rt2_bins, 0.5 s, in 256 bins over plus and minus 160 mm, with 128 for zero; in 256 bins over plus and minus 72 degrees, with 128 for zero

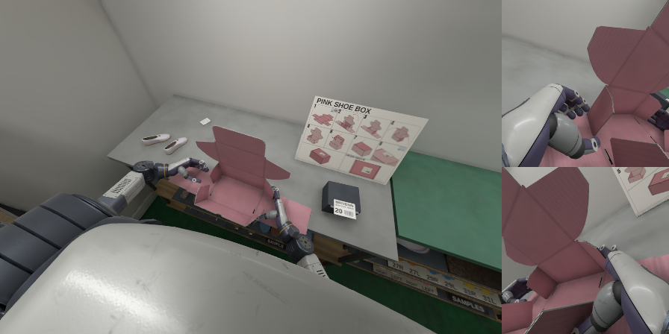R 377 92 892, 6 98 -19, 100 -4 6, 96, tips 15 -36 106, 21 128 108, 4 130 108, -13 131 105, -30 122 87. L 403 360 906, -2 -91 -42, -99 8 -11, 46, tips 15 -16 125, 21 -77 125, 4 -77 126, -12 -78 122, -27 -80 109. Base. Head 21 56. Camera 117 25 1531, 53 20 -83, 35 -94 0

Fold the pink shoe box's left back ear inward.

0 124 129 119 137 134 131 0 128 128 128 127 129 128 128 128 128 128 128 128 128 129 126 128 133 130 140 129 129 133 128 128 128 128 128 128 128 128 128 128 128 128 128 128 128 128 128 128 128 128
